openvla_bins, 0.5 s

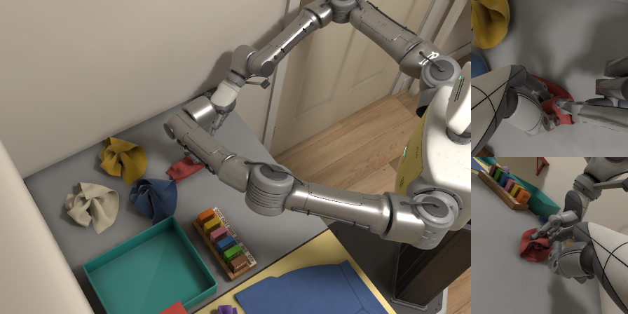R -57 -96 1773, -25 72 65, -52 47 -72, 0, tips 27 86 101, 31 118 131, 5 44 71, -10 41 63. L -74 -14 1731, 56 42 72, 83 -32 -46, 5, tips 17 -40 134, 25 -61 135, 7 -61 135, -11 -58 131. Base. Camera 1504, 6 -52 -85

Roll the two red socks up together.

125 134 130 128 128 128 0 128 128 128 128 128 128 128 128 128 128 128 128 122 129 129 127 93 150 27 128 131 128 128 126 128 128 127 128 128 126 128 128 128 128
